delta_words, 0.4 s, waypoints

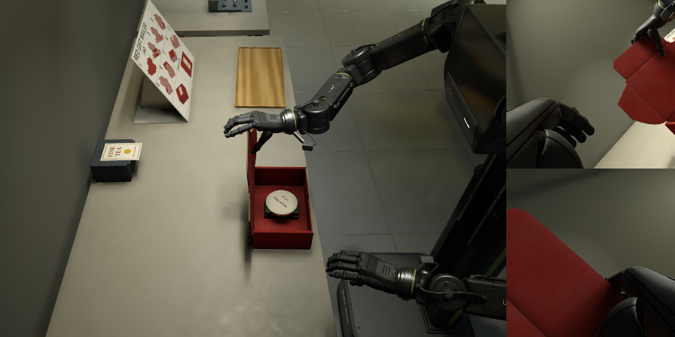R -24 742 812, -72 68 -12, -67 -73 -11, 81, tips 13 -10 103, 18 87 105, 3 88 105, -11 88 102, -23 88 86. L 196 800 474, -62 74 25, 69 67 -28, 60, tips 12 -3 104, 17 -75 105, 3 -75 105, -10 -76 102, -23 -77 91. Base. Camera 991, 1 72 70, 100 -1 0

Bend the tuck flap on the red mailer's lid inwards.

R right 42 down 15 near 1 tipnear 1 tipleft 7t500495497i500507496m500506497r500506498l500503497 L right 0 tipnear 1i500500500m500500500r500500500l500500500 B500500500
